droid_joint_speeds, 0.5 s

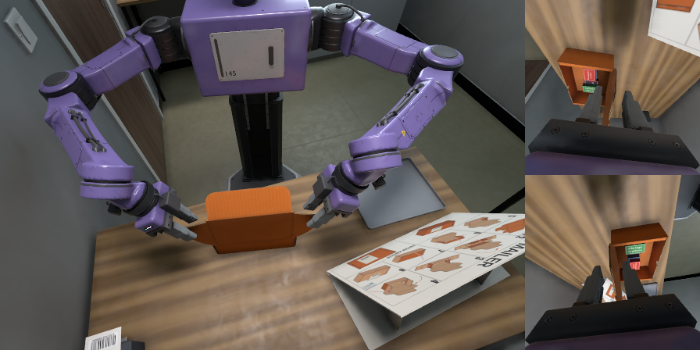R joints 89 46 94 85 -46 -90 -30, 580 -151 1020, 4 44 -90, -100 -5 -7, 35. L joints 89 47 95 92 -51 -86 -20, 566 131 1020, 8 -44 -90, 100 5 7, 36. Torso joints 771. Base. Camera 839 37 1579, -57 -2 -82, 3 100 -5

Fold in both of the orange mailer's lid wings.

[-0.01, -0.01, -0.01, -0.02, 0.00, 0.01, -0.01, 0.63, 0.00, -0.01, 0.00, -0.02, 0.00, 0.00, -0.01, 0.61, 0.000, 0.000, 0.000, 0.000]
